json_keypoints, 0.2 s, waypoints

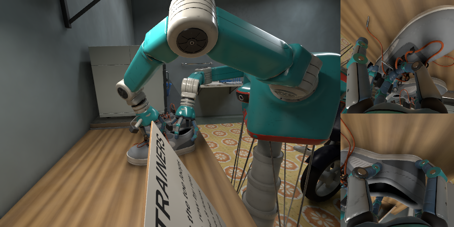R 372 196 62, 8 41 -91, -99 12 -3, 83, tips 0 -49 123, 56 0 123, 0 47 123, -57 0 123. L 443 273 91, -29 -30 -91, 69 59 -42, 0, tips 0 5 113, 79 0 120, 0 -5 113, -83 0 119. Base. Camera 207 803 364, 31 -90 -30, -95 -32 -3
{"right": {"points": [362.6, 146.9, 170.9, 422.8, 190.0, 63.3, 320.3, 202.6, 60.5], "thumb": [0.0, -49.5, 123.1], "index": [55.8, 0.0, 123.1], "middle": [0.0, 47.3, 123.0], "ring": [-56.5, 0.0, 123.0]}, "left": {"points": [478.0, 309.1, 200.1, 449.9, 278.9, 87.0, 436.1, 267.1, 95.3], "thumb": [0.0, 4.7, 112.9], "index": [79.3, 0.0, 120.2], "middle": [0.0, -5.5, 113.2], "ring": [-83.1, 0.0, 118.8]}, "base": [0.0, 0.0, 0.000]}

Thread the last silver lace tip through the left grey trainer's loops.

{"right": {"points": [363.6, 145.8, 170.3, 416.7, 189.9, 62.5, 328.5, 201.3, 60.4], "thumb": [1.0, -20.5, 117.1], "index": [6.8, 2.0, 109.1], "middle": [10.0, 1.3, 107.0], "ring": [-20.4, 2.0, 118.9]}, "left": {"points": [464.5, 322.4, 212.8, 451.1, 297.6, 94.8, 425.2, 276.7, 107.5], "thumb": [0.0, 14.4, 111.0], "index": [95.5, 0.0, 109.3], "middle": [0.0, -14.6, 110.9], "ring": [-95.8, 0.0, 108.6]}, "base": [0.7, 0.0, 0.000]}
